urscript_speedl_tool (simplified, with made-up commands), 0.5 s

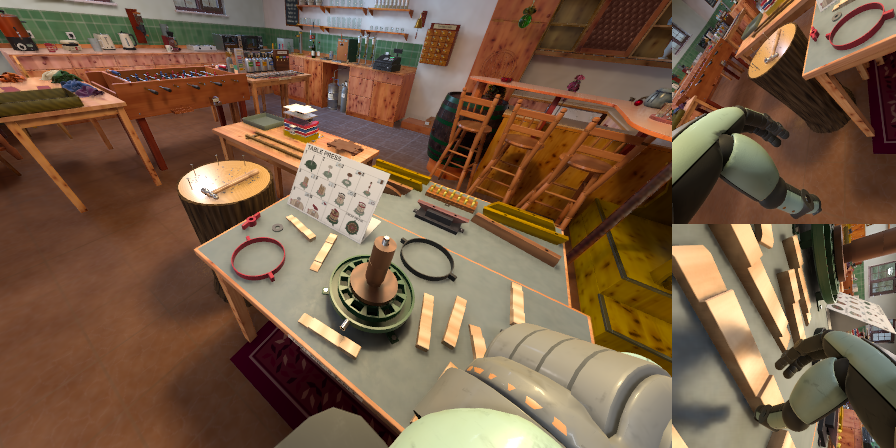R 519 592 237, 25 88 41, -85 0 52, 42, tips 13 12 104, 20 67 105, 5 67 106. L -521 404 103, 0 100 0, 11 0 -99, 66, tips 13 0 104, 20 -78 106, 5 -79 105. Base. Head -36 36. Camera 625, 5 65 76, 100 -7 0

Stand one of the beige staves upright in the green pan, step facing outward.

right: speedl(in_tool([0.015, 0.001, 0.029, 0.00, 0.00, 0.00]), a=5)
right: rq_move(121)
right: set_thumb([0.000, 0.000, 0.000])
right: set_index([0.000, 0.000, 0.000])
right: set_middle([0.000, 0.000, 0.000])
left: speedl(in_tool([0.000, 0.000, 0.000, 0.00, 0.00, 0.00]), a=5)
left: rq_move(45)
left: set_thumb([0.000, 0.000, 0.000])
left: set_index([0.000, 0.000, 0.000])
left: set_middle([0.000, 0.000, 0.000])
set_base([0.000, 0.000, 0.000])
set_head([0.00, 0.00])
